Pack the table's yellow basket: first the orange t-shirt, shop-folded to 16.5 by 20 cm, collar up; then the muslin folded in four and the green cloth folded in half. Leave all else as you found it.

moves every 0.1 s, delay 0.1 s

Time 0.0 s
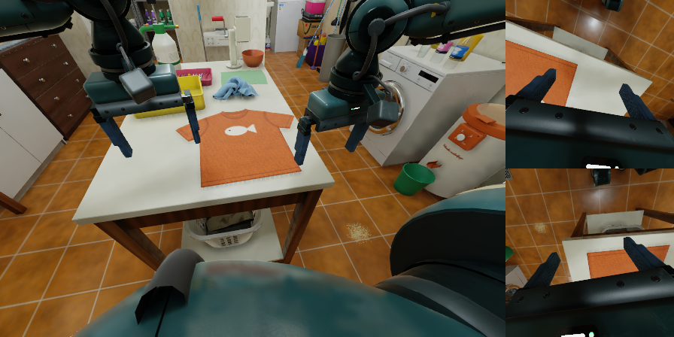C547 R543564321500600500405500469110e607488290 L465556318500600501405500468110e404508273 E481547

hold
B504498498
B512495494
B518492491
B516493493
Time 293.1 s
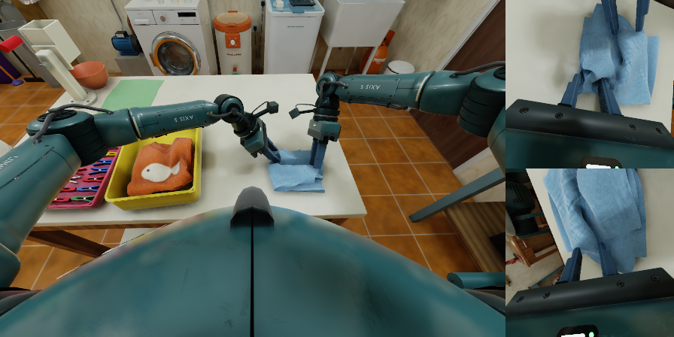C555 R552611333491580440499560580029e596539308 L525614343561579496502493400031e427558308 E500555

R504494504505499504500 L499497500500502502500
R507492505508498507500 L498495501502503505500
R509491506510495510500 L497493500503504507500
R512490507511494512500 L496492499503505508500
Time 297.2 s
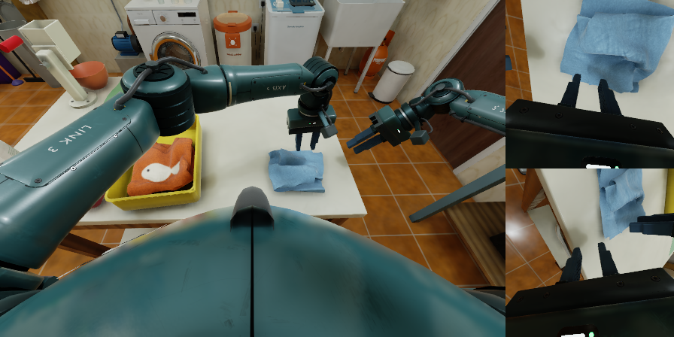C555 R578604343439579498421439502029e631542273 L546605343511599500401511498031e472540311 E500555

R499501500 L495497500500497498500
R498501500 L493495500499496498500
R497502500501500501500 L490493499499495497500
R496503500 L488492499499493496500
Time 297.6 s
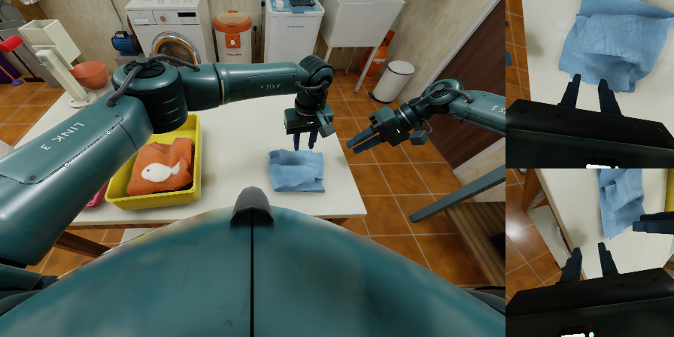C555 R578604343439579498421439502029e631542274 L544604343513599500401513494031e469540312 E500555

R495503500 L484490499499492495500
R493503501 L481489498498491495500
R493504500500501501500 L478488498498491495500
R492505500 L477487498498491495500
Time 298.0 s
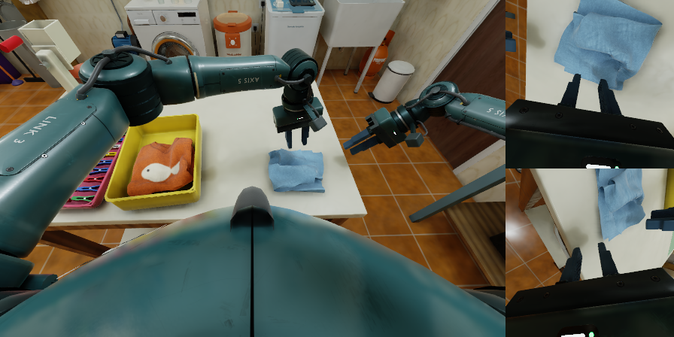C555 R576605343438578499422438501029e631543274 L539601343518598500403518485031e457538314 E500555

R491505500 L475486498497489494500
R489506501 L472486497495486493500
R487507501500500501500 L469485497494484493500
R485507501 L466485497494483493500
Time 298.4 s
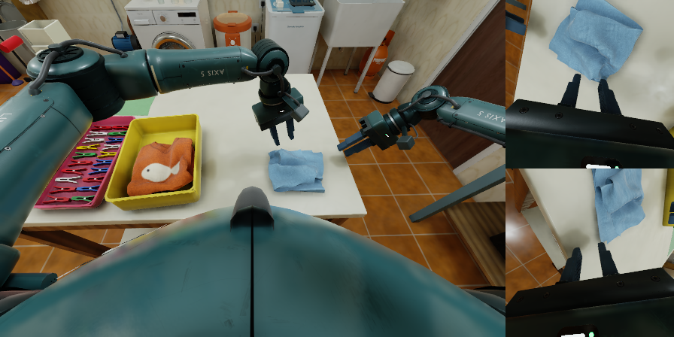C555 R572608343437578499422437502029e630544275 L527594342528596500410526466031e441537315 E500555

R484507500 L465484496494482492500
R484507500500500501500 L465485496494482492500
R486506500 L467487496493484493500e459496485
R488504501 L471489496493485493500e464499484
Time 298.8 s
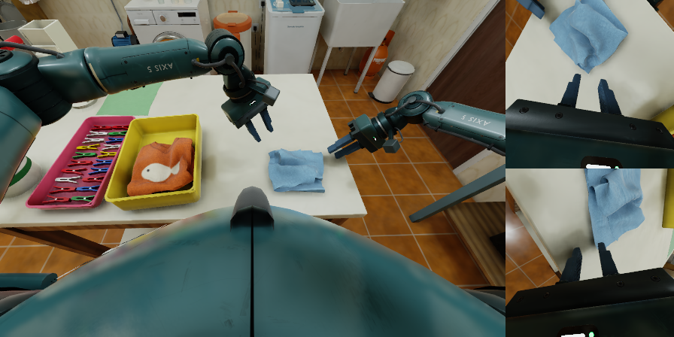C555 R566611344436577499423436502029e628546277 L513588340539592501425532442031e422537310 E500555

R490502501 L474490496494486493500e468500484
R491501500 L477491495494488494500e472503484
R492502499 L478493495494490494500e476502485
R493500500 L481492496494491494500e478501485
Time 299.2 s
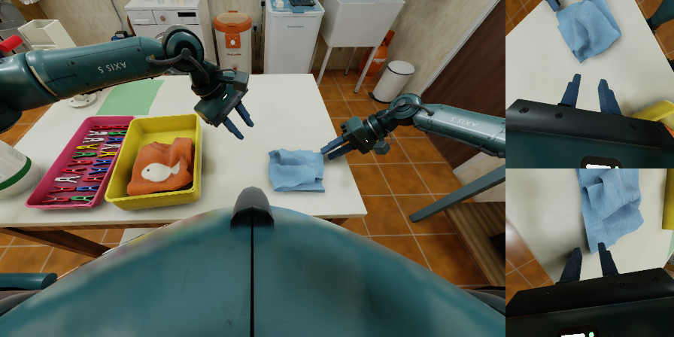C555 R561612344436577499423436502029e627547279 L501584339547588501441532426031e408537303 E500555

R493501500 L482495497494491495500
R494500501 L486495498495492495500
R496501500 L489497498496493496500
R498501500 L492498498497495497500
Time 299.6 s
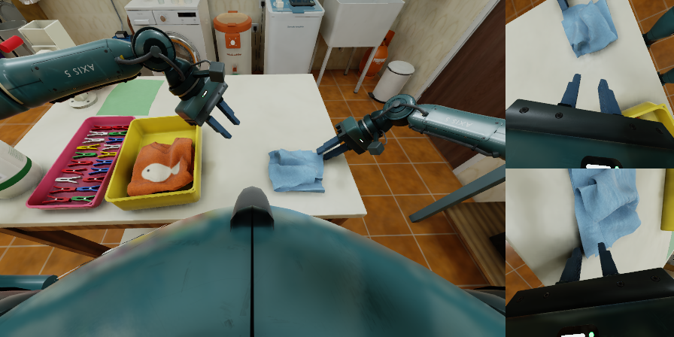C555 R558612344436577499423436502029e626547280 L494581337554584501454530416031e399538297 E500555

R498500500 L495499499498497498500
L496499500498497499500
hold
hold
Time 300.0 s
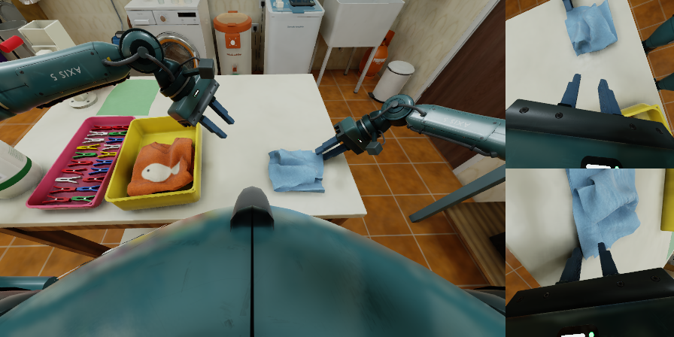C555 R557612344436577499423436502029e626548280 L491580337557582501460529413031e396538295 E500555

hold
R500500500500500500471
hold
hold
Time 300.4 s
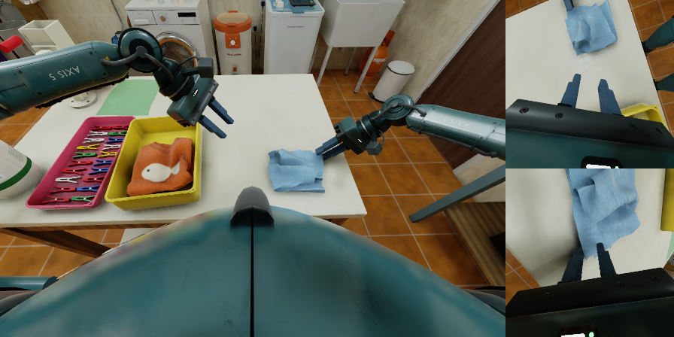C555 R557612344436577499423436502020e626548280 L491580337557582501461528412031e396538295 E500555

hold
hold
hold
hold
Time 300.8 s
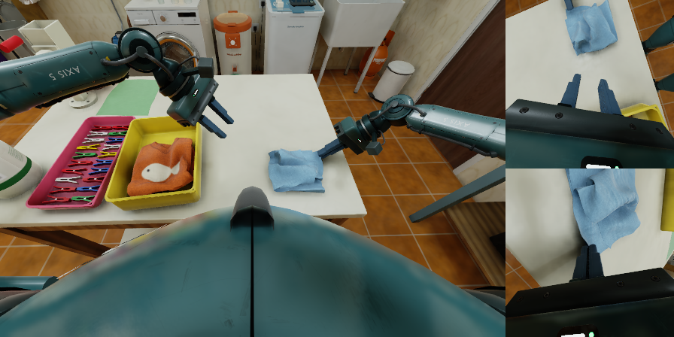C555 R557612344436577499423436502002e626548280 L491580337557582501461528412031e396538295 E500555

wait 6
R500499500499501499500
R499497499499501497500
R499495499499502496500
R498492499498502495500
R497489499497503494500
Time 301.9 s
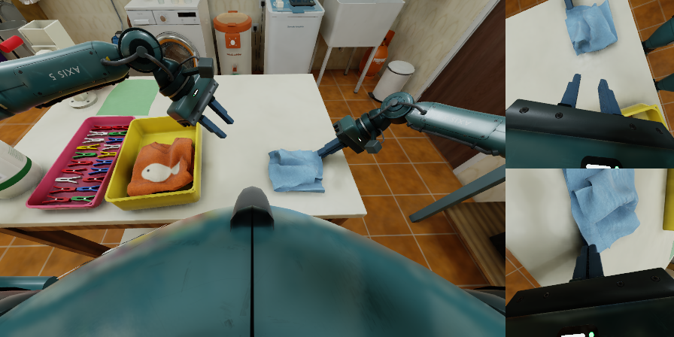C555 R557611343439579500421439504002e626546281 L491580337557582501461528412031e396538295 E500555

R495486499497503494500
R495483499497504494500
R495480499497504494500
R495479498497504493500
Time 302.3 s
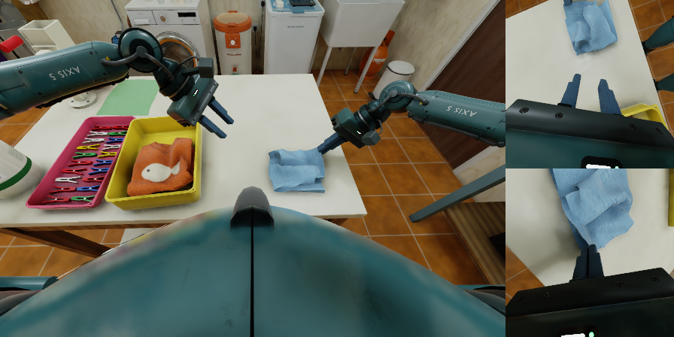C555 R556606343445584499417446510002e626543282 L491580337557582501461528412031e396538295 E500555

R494478499497505493500
R493476499496508493500
R492472498495511492500
R491468498494514491500
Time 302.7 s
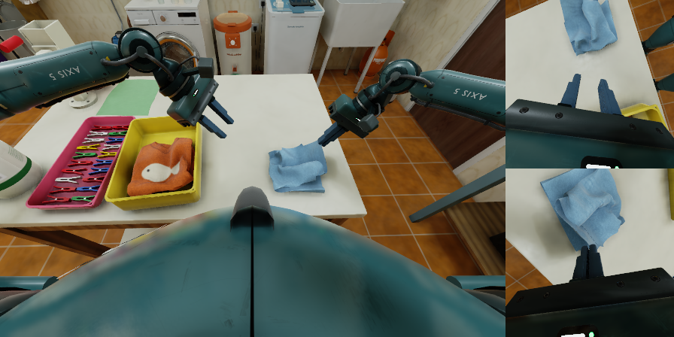C555 R553596343454589500413455520002e625537284 L491580337557582501461528412031e396538295 E500555

R489464498494515491500
R488460498494516492500
R487457498494516492500e487472512
R487455498494515492500
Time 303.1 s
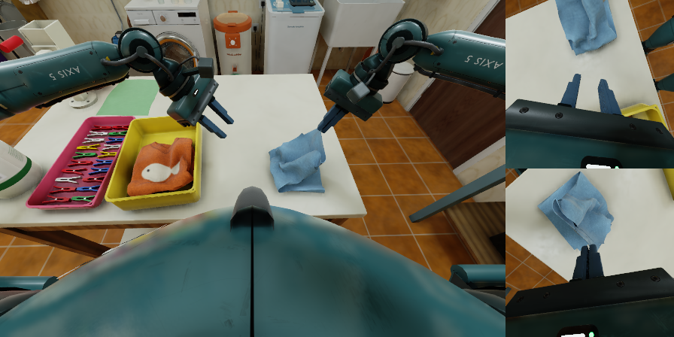C555 R549582342466594501414469541002e622530288 L491580337557582501461528412031e396538295 E500555

R488459498495513493500
R490466498496510494500 L500500500
R493476498497507496500
R495484499498505498500
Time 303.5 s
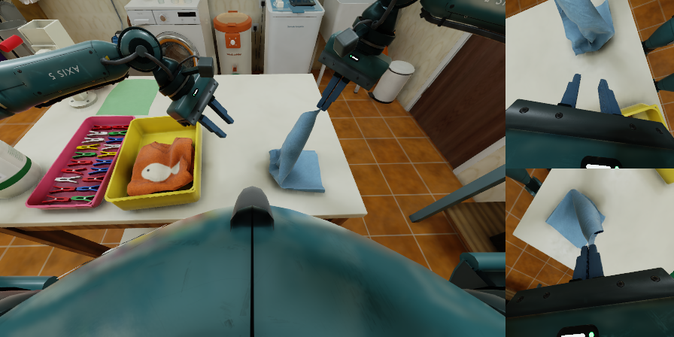C555 R545564341477597500421481559002e615519293 L491580337557582501461528412031e396538295 E500555

R498492499499503499500
hold
R500500500
hold
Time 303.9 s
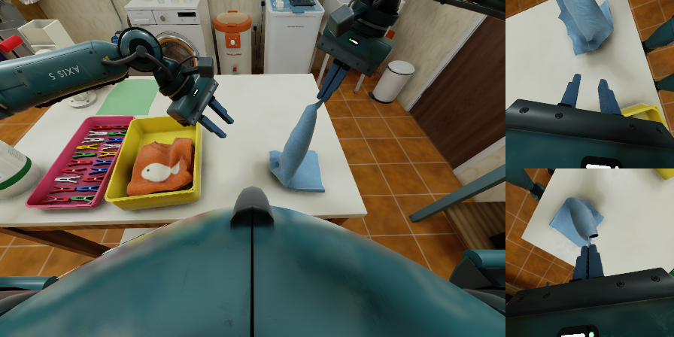C555 R543560340479598499424484563002e614516294 L491580337557582501461528412031e396538295 E500555

hold
hold
hold
hold
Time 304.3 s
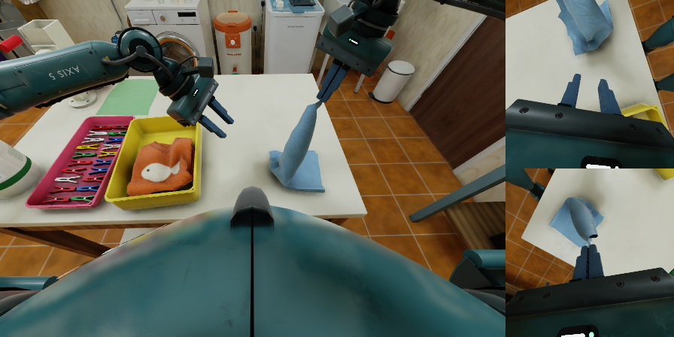C555 R543560340479598499424484563002e614516294 L491580337557582501461528412031e396538295 E500555

R498493500500502500500 L499500500500500498500
R495485500500505500500 L497500499499499497500
R490474500500508500500 L494500498498497496500
R488465500500511500500 L493500499498496494500
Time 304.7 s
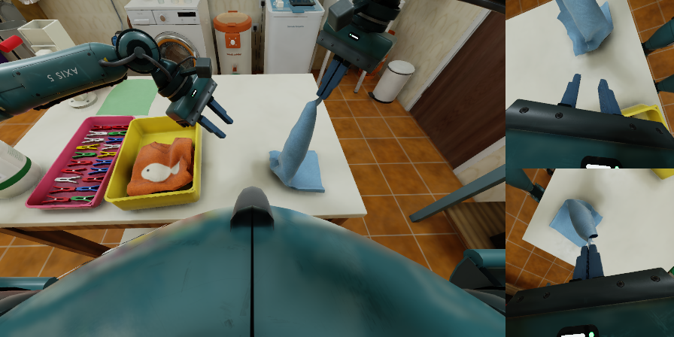C555 R543557340479598500426484565002e613515294 L490580336559581501462528412031e395539294 E500555

R486459501500513500500 L492500498497496493500
R487457500500514501500e487475500 L491500498496496492500
R488456500500515501500 L491500498496496492500
R489457500501515501500 L491500499496495492500
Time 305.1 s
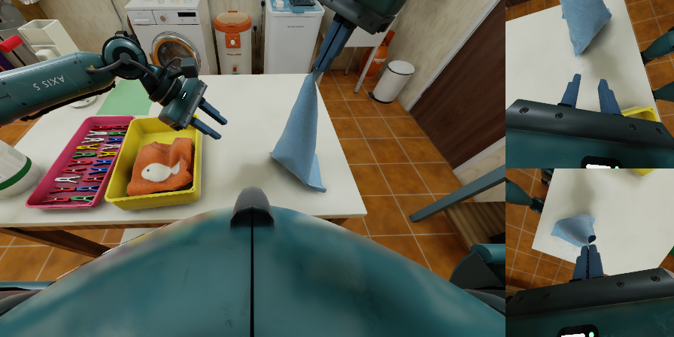C555 R537541340479598504438483577002e608507295 L487580336566575501470528409031e391541289 E500555

R491458500501513503500 L491500499496495492500
R492459500500511505500 L490500499495495492500
R494460500500510506500 L491500499495496492500
R494461501501510506500 L491500500495496493500
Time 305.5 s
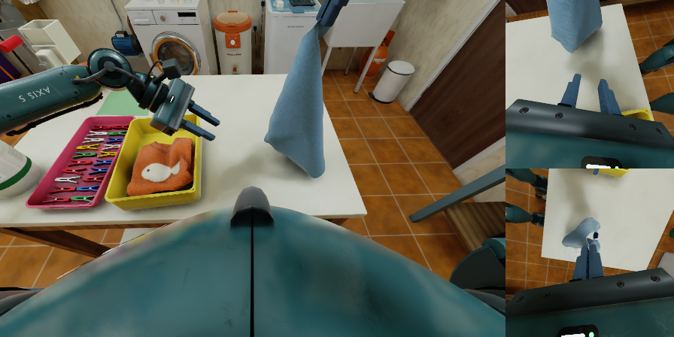C555 R533524340476597510455480587002e603498294 L483580335574567501479525405031e387544283 E500555

R495464501501510505500e492483494 L491500501495495493500
R496468500500509505500 L492500501495496494500
R498476500500506504500 L494500500496497495500
R499484500500504503500 L496500500497498496500
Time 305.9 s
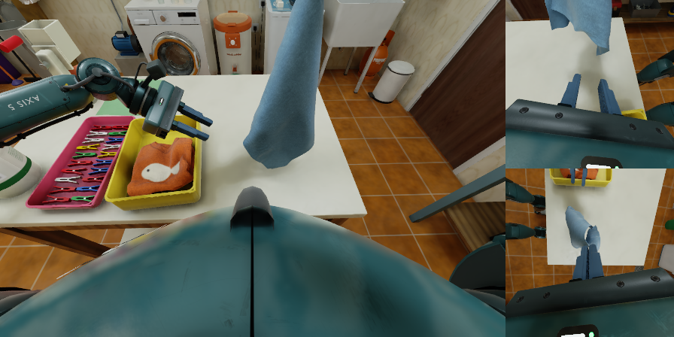C555 R531510340471595514468477592002e600492292 L480580335580560502487520403031e384546279 E500555

R499492501
hold
hold
R501501500
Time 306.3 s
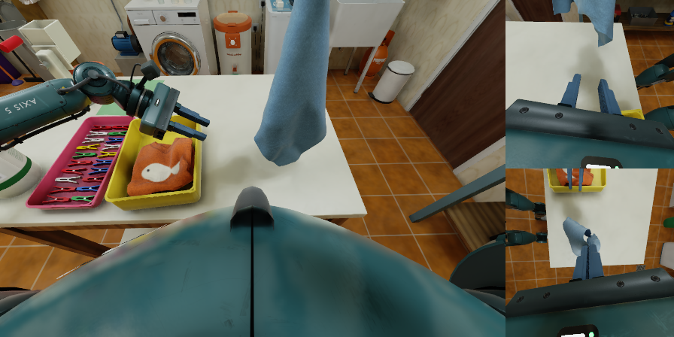C555 R531504340469594515473476593002e599491292 L478580335582557501490517402031e383546278 E500555

hold
hold
hold
hold
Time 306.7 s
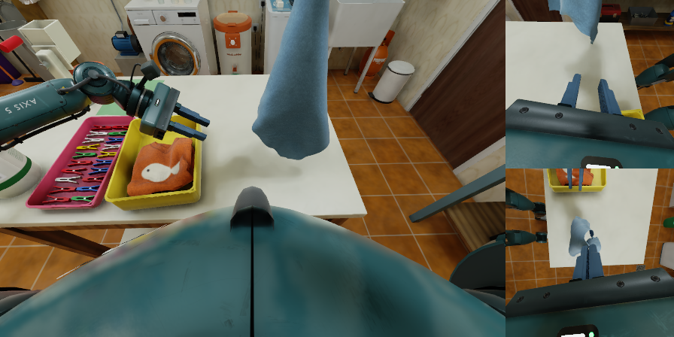C555 R531504340469594515473476593002e599491292 L478580335582557501490517402031e383546278 E500555

hold
hold
hold
hold
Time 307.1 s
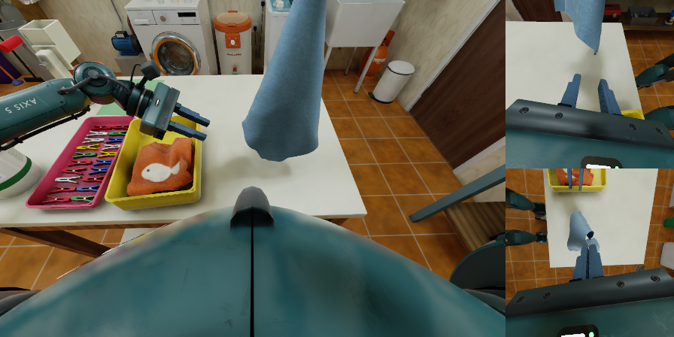C555 R531504340469594515473476593002e599491292 L478580335582557501490517402031e383546278 E500555

hold
hold
hold
hold
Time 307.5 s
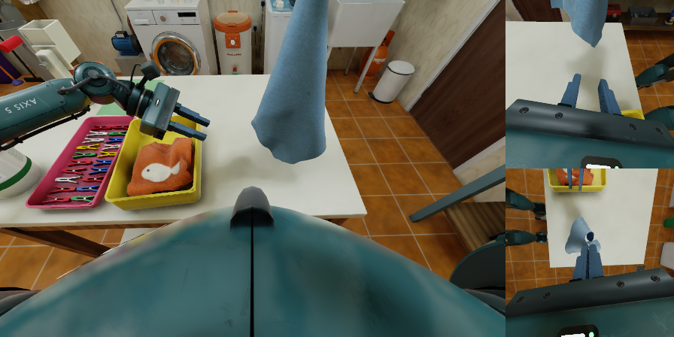C555 R531504340469594515473476593002e599491292 L478580335582557501490517402031e383546278 E500555

hold
hold
hold
hold
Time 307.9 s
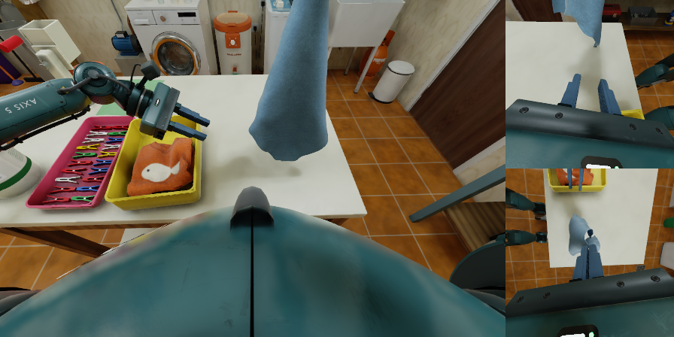C555 R531504340469594515473476593002e599491292 L478580335582557501490517402031e383546278 E500555

hold
hold
hold
hold
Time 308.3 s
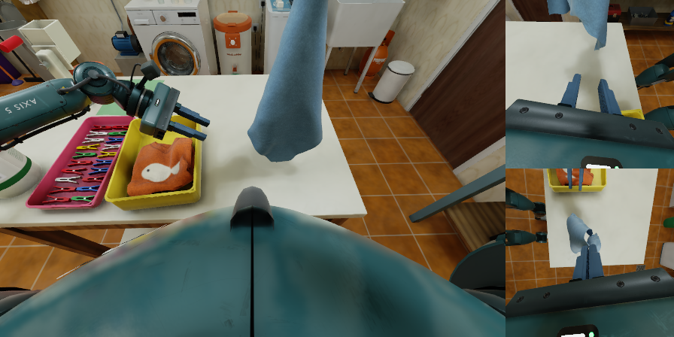C555 R531504340469594515473476593002e599491292 L478580335582557501490517402031e383546278 E500555

hold
hold
hold
hold
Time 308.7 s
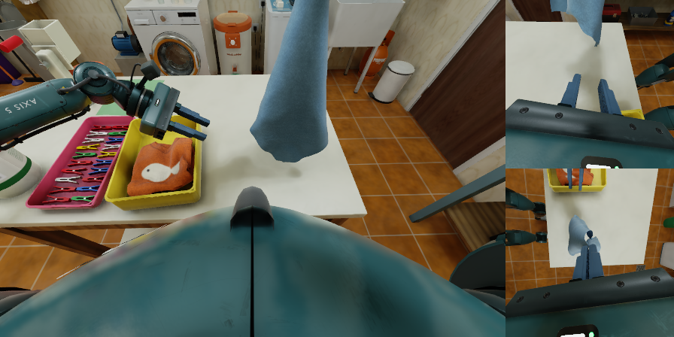C555 R531504340469594515473476593002e599491292 L478580335582557501490517402031e383546278 E500555

hold
hold
hold
hold
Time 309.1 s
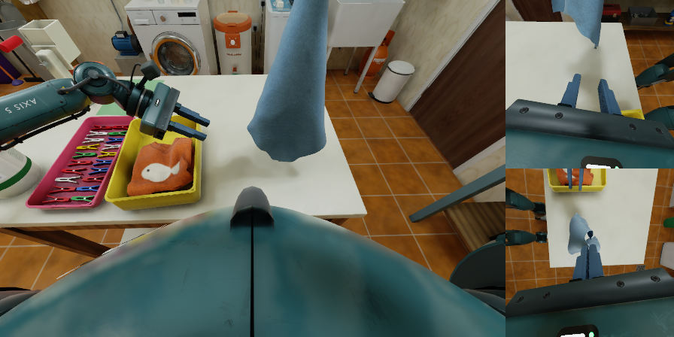C555 R531504340469594515473476593002e599491292 L478580335582557501490517402031e383546278 E500555

hold
hold
hold
hold
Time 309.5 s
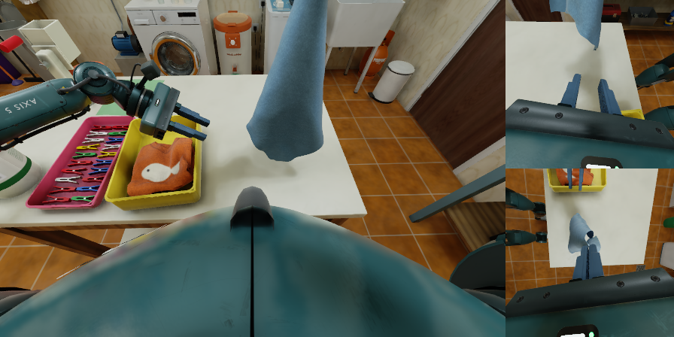C555 R531504340469594515473476593002e599491292 L478580335582557501490517402031e383546278 E500555

hold
hold
hold
hold
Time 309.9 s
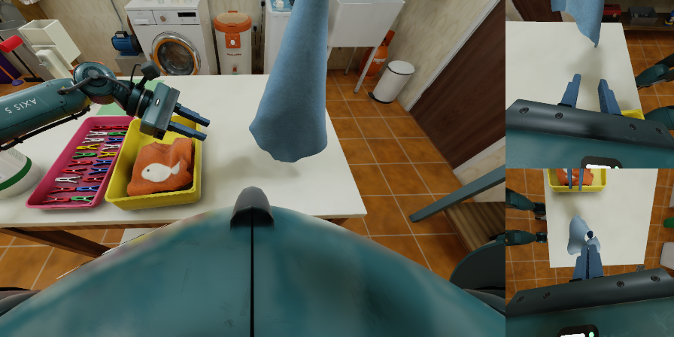C555 R531504340469594515473476593002e599491292 L478580335582557501490517402031e383546278 E500555

hold
hold
hold
hold
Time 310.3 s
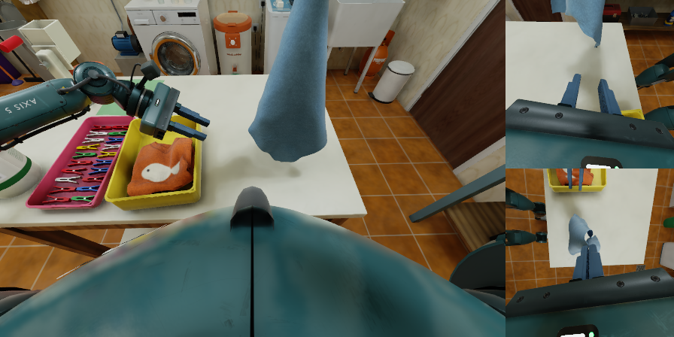C555 R531504340469594515473476593002e599491292 L478580335582557501490517402031e383546278 E500555

hold
hold
hold
hold
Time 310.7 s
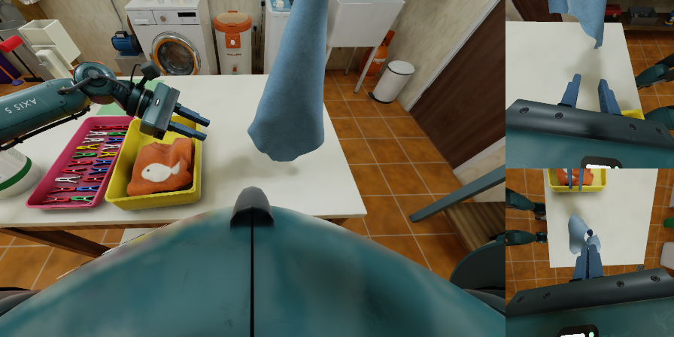C555 R531504340469594515473476593002e599491292 L478580335582557501490517402031e383546278 E500555

hold
hold
hold
hold
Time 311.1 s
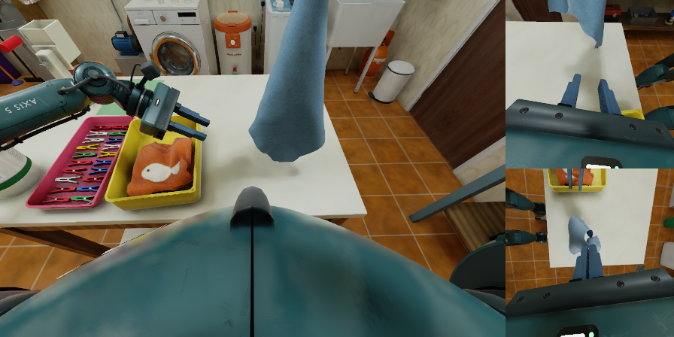C555 R531504340469594515473476593002e599491292 L478580335582557501490517402031e383546278 E500555

hold
hold
hold
hold
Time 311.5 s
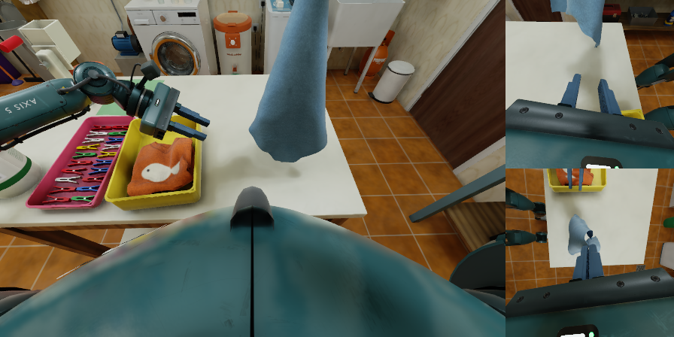C555 R531504340469594515473476593002e599491292 L478580335582557501490517402031e383546278 E500555

hold
hold
hold
hold
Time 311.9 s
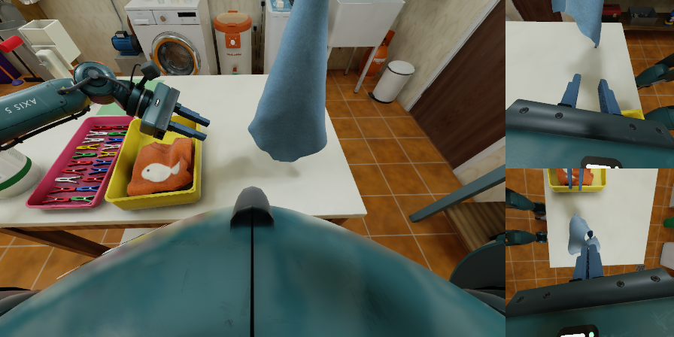C555 R531504340469594515473476593002e599491292 L478580335582557501490517402031e383546278 E500555

hold
hold
hold
hold
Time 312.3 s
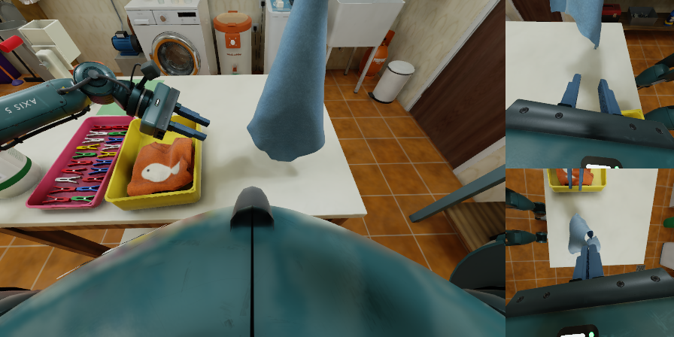C555 R531504340469594515473476593002e599491292 L478580335582557501490517402031e383546278 E500555

R500499501500499500500 L499499501500499499500
R499499502501496500500 L499497502500497498500
R498499503501493500500 L498494503499495496500
R498499505500490500500 L496491504498494494500
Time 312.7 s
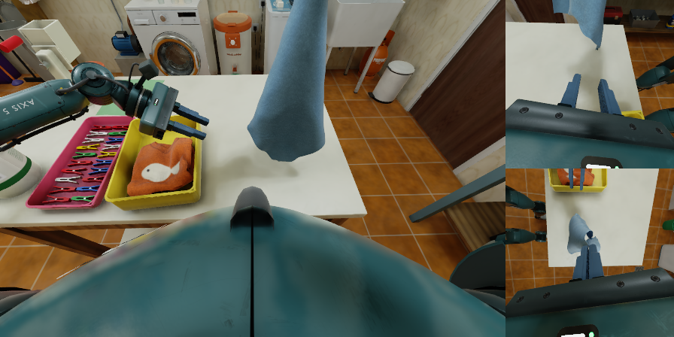C555 R531504341468594515469475592002e599491292 L478579336583555504493517402031e383546277 E500555

R498498506500487500500 L495489505498493493500
R497498506500486500500 L495488506498492492500
R497497506500485500500 L495488506498491492500
R498498506500485500500 L495488507498491492500
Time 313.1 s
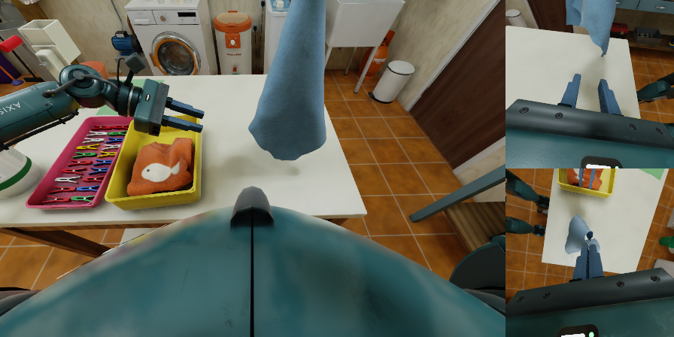C555 R530503343466594508453476585002e595492295 L476575338588546511505514401031e381547273 E500555

R498498507500485500500 L495487507498491492500
R498498507500485500500 L495487506498491492500
R497498507500485500500 L495487506498491492500
R497498506501485500500 L495488507498491491500
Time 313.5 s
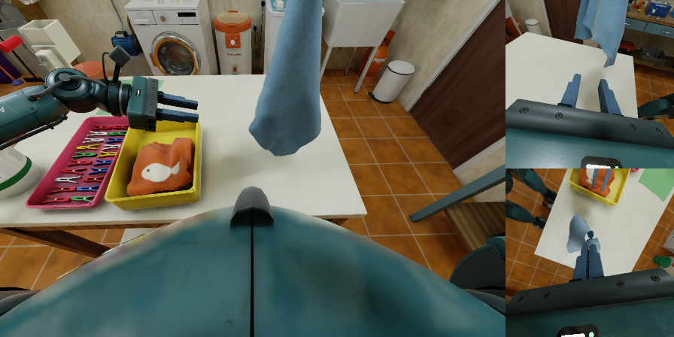C555 R529502346465594500436476573002e589493298 L474570341590537522520510402031e379546269 E500555

R497498506501485500500 L495488507498491491500
R498498506500485500500 L495488506498491492500
R498498506500486500500 L495488505499492493500
R498499505500488500500 L496491505499493494500
